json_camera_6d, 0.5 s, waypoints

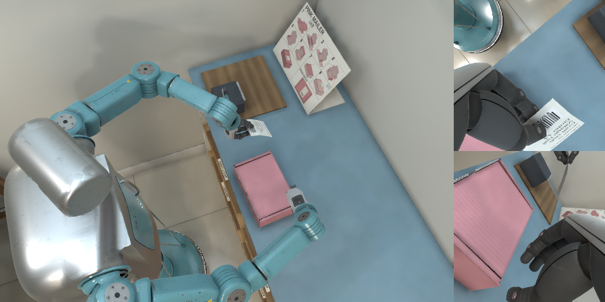R 240 180 1252, 28 29 92, -32 -87 37, 34, tips 15 23 124, 21 72 125, 4 71 125. L 80 -82 1319, 77 -6 64, 49 -59 -64, 0, tips 16 -38 124, 21 -49 125, 5 -49 124. Base. Camera 1354, -4 -44 -90
{"right": {"position": [0.240, 0.180, 1.252], "rotation": [-0.905, 0.399, 0.150, -0.322, -0.870, 0.374], "gripper": 0.034, "thumb": [0.015, 0.023, 0.124], "index": [0.021, 0.072, 0.125], "middle": [0.004, 0.071, 0.125]}, "left": {"position": [0.080, -0.082, 1.319], "rotation": [-0.413, -0.807, 0.422, 0.490, -0.588, -0.644], "gripper": 0.000, "thumb": [0.016, -0.038, 0.124], "index": [0.021, -0.049, 0.125], "middle": [0.005, -0.049, 0.124]}, "base": [0.000, 0.000, 0.000]}

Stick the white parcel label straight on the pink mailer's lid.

{"right": {"position": [0.240, 0.177, 1.254], "rotation": [-0.904, 0.400, 0.150, -0.321, -0.868, 0.379], "gripper": 0.033, "thumb": [0.015, 0.023, 0.124], "index": [0.021, 0.072, 0.125], "middle": [0.004, 0.071, 0.125]}, "left": {"position": [0.081, -0.084, 1.322], "rotation": [-0.412, -0.805, 0.426, 0.490, -0.590, -0.641], "gripper": 0.000, "thumb": [0.018, -0.050, 0.119], "index": [0.020, -0.042, 0.121], "middle": [0.005, -0.045, 0.122]}, "base": [0.002, 0.003, 0.000]}
